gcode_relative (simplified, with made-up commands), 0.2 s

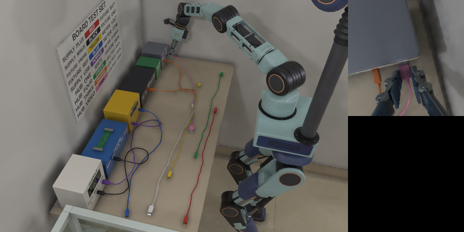R 609 -467 60, 28 1 -96, 2 -100 0, 20. Base. Camera 165 1074 1074, 19 -70 -68, -96 -27 0

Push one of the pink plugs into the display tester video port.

G91 G1 X2.7 Y0.3 Z0.1 A0.0 B0.0 C0.0 S0.0
